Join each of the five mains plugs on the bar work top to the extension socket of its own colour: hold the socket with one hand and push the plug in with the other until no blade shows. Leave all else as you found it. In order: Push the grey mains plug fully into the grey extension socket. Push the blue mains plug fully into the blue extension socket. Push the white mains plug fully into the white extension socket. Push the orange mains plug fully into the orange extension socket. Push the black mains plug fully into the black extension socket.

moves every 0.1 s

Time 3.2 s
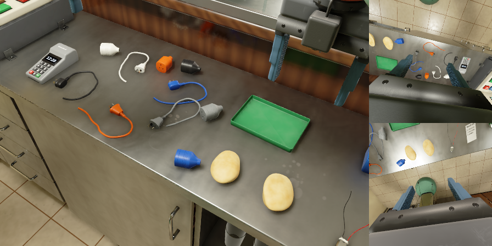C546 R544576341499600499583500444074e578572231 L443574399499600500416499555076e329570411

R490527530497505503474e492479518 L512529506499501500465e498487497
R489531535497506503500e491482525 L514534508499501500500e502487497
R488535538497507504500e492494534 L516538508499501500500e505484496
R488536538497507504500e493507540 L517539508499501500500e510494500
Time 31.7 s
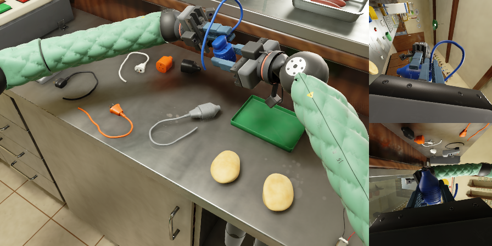C546 R523611415436527571433525430041e575617251 L528600417566470431455411496008e373626410

L498499499500500503500
L497496499499500504500
L497494500498501504500
L497494500498501503500
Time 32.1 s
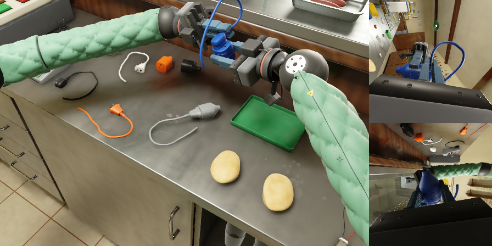C546 R522609415435526572433526430041e575617252 L528598417566472431460408499008e372624411

L497495500499501502500
hold
hold
L498499499
L498500499501500499500
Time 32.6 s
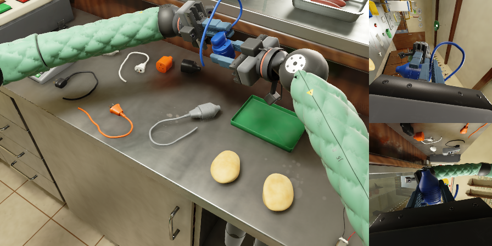C546 R522609415435526572433526430041e575617252 L528597417566472431461408499008e372623411

L498500499
hold
hold
L498499499500500499517
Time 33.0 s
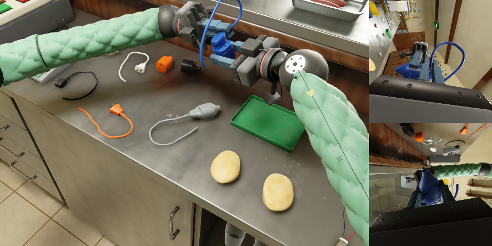C546 R522609415435526572433526430041e575617252 L528598417566472431460408499008e372623411

R497499498 L496500500
R495505496497500497500 L489503509501500501500
R493511493494500494500 L480507518502499503500e495496502
R490515491492500492500 L477510522503498508500e489488504
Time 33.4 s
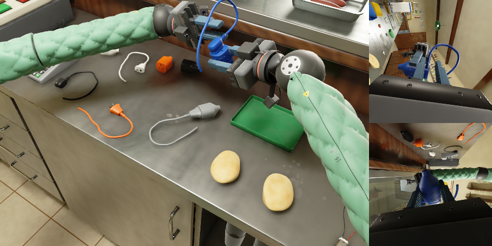C546 R521613413437533570435526429041e576614251 L523601422568475431463407497025e369623411

R488519490490500491500 L478514522505497513527e488481505
R489519489490500490500 L480515520507496516500e488475505
R491520489489500490500 L481518520508495517500
R490521488489500490500 L480520521508495518500
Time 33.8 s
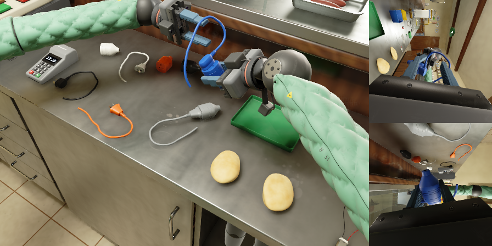C546 R517621409442549565438524426041e577605250 L516607430574495433482402488052e358612414

R489520489489500490500 L480522521508496519500
R490520488490500490500 L479522522508496519500
R490520488490499490500e495484515 L479522521508496518500
R491520488489500490500 L478522521508496518500e500475499
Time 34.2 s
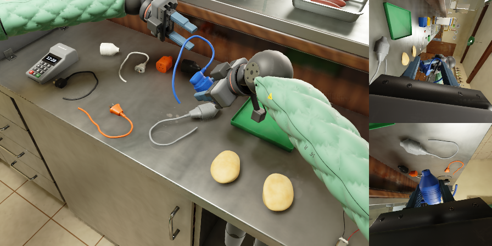C546 R513631405450566556441521422041e576597252 L508617439576521439509403477052e352601415

R491518488489500490500 L479522521508496519500
R491518487489500490500 L479520521508495519500
R491519487490500490500 L479522519508495518500
R491520488490500490500 L478522521508496518500
